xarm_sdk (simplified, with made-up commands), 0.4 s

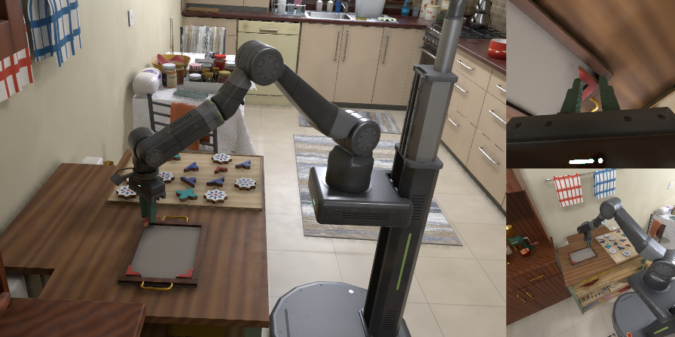R 673 231 49, -1 0 -100, 71 -70 -1, 24. Base. Camera 425 1395 787, -3 -90 -44, -100 1 5
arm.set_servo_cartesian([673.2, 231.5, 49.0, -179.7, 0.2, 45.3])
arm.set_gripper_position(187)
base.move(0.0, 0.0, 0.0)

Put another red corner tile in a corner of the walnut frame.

arm.set_servo_cartesian([674.5, 230.0, 33.1, -180.2, 0.0, 45.3])
arm.set_gripper_position(123)
